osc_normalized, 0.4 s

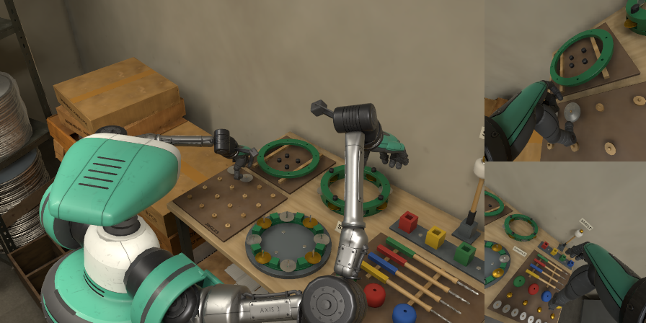R 536 -306 417, 0 0 -100, 100 0 0, 96, tips 15 -12 123, 21 106 124, 4 106 125, -13 107 122, -28 104 102. L 659 262 40, 0 1 -100, -95 -32 0, 32, tips 16 -15 108, 16 -79 109, 6 -43 74, -9 -40 66, -21 -39 60. Base. Camera -223 -769 1107, 52 61 -60, 73 -68 -6

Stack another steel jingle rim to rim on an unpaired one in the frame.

[0.000, 0.000, 0.000, 0.000, 0.000, 0.000, -1.00, 0.000, 0.000, 0.000, 0.000, 0.000, 0.000, 0.000, 0.000, 0.000, 0.000, 0.000, 0.000, 0.000, 0.000, 0.000, 0.004, 0.006, -0.023, 0.000, 0.000, 0.000, 0.34, 0.000, 0.000, 0.000, 0.000, 0.000, 0.000, 0.000, 0.000, 0.000, 0.000, 0.000, 0.000, 0.000, 0.000, 0.000, 0.000, 0.000, 0.000]
